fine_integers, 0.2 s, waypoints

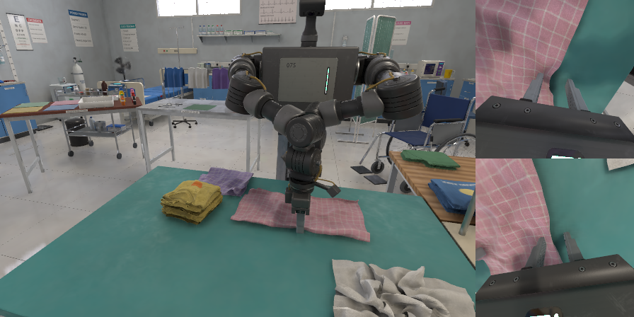R 569 -1 809, -4 6 -100, 100 -8 -5, 36. L 372 17 803, 5 -4 -100, -100 8 -5, 44. Base. Camera 1242 -55 1277, -91 -18 -37, -19 98 0
56857,-66,80865,-22566,-20810,-82,3611,37172,1727,80321,-21284,23033,-1006,4395,0,0,0

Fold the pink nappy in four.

57197,-509,82967,-22472,-20729,-195,3611,35950,2211,81064,-21348,23094,-1154,4545,-1,0,-3
